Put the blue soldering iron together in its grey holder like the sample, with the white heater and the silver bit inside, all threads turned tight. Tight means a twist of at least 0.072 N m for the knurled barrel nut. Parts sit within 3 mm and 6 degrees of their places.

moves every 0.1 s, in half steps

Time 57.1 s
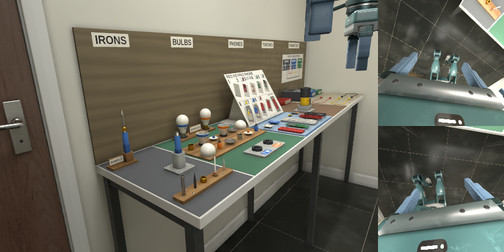C515 R604510406501600500539500592110e670478433 L539496331500600500539501592110e587468280

hold
B503501500
B512502500
B525504500
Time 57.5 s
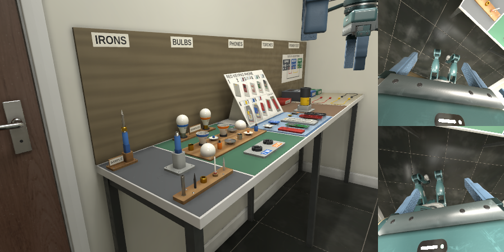C515 R601510407500600500539500592110e669478434 L536495331499600500539501592110e585468280

B537505499
B547507499
B555509499
B561510499
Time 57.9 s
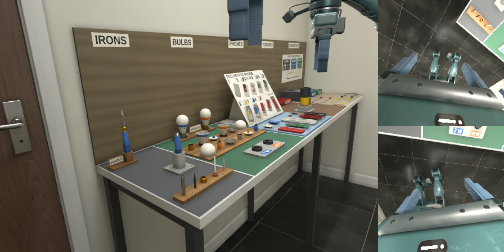C515 R581510412500600500539500592110e651478438 L516496337500600500539501592110e567468285

B565510499
B566510499
B564510499
B560510499
